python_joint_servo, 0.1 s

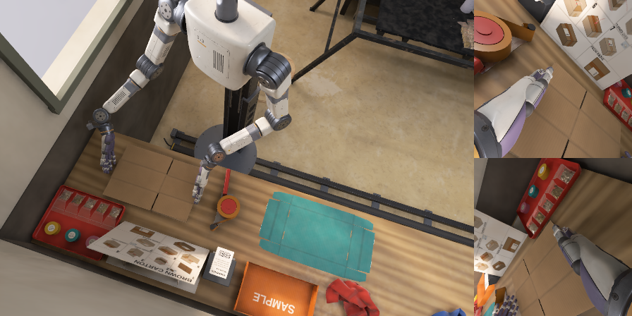R joints 18 17 -3 55 78 -58 26, 581 -193 896, 2 97 -23, 77 -16 -62, 30, tips 56 104 74, 27 143 97, 5 153 101, -18 145 98, -39 121 87. L joints -13 11 -23 96 -22 -35 134, 469 112 869, 61 -64 -46, -43 -76 48, 30, tips 55 -104 74, 27 -143 97, 5 -153 102, -17 -143 100, -40 -123 85. Torso joints 907. Base. Camera 705 499 2241, -33 -19 -92, -62 79 6
right.servo_j([0.315, 0.297, -0.058, 0.957, 1.359, -1.015, 0.453])
right.gripper.move(0.030)
right.move_thumb(0.056, 0.104, 0.074)
right.move_index(0.027, 0.143, 0.097)
right.move_middle(0.005, 0.153, 0.101)
right.move_ring(-0.018, 0.145, 0.098)
right.move_little(-0.039, 0.121, 0.087)
left.servo_j([-0.234, 0.189, -0.401, 1.673, -0.383, -0.612, 2.340])
left.gripper.move(0.030)
left.move_thumb(0.055, -0.104, 0.074)
left.move_index(0.027, -0.143, 0.097)
left.move_middle(0.005, -0.153, 0.102)
left.move_ring(-0.017, -0.143, 0.100)
left.move_little(-0.040, -0.123, 0.085)
torso.move(0.907)
base.move(0.000, 0.000, 0.000)

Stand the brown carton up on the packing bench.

right.servo_j([0.320, 0.290, -0.056, 0.932, 1.363, -1.009, 0.432])
right.move_middle(0.005, 0.154, 0.102)
right.move_little(-0.040, 0.122, 0.085)
left.servo_j([-0.234, 0.189, -0.401, 1.668, -0.382, -0.606, 2.341])
left.gripper.move(0.029)
left.move_thumb(0.056, -0.103, 0.074)
left.move_middle(0.005, -0.154, 0.102)
left.move_ring(-0.018, -0.146, 0.093)
left.move_little(-0.041, -0.123, 0.084)
